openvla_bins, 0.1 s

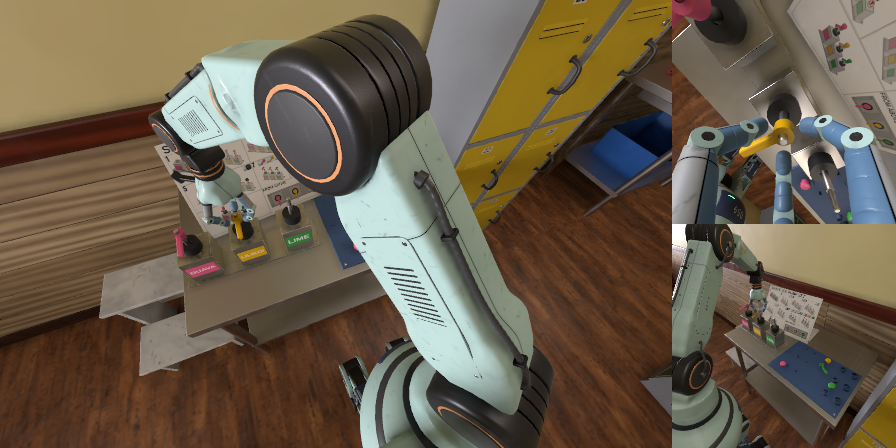R -248 -23 631, 0 55 84, 66 -63 41, 38, tips 0 -27 147, 23 13 146, -24 13 147. Base. Head -21 57. Camera 703, 0 -55 -84

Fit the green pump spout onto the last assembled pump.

137 118 120 128 125 123 70 128 128 128 128 128 128 128 128 128 128 128 128 128 128
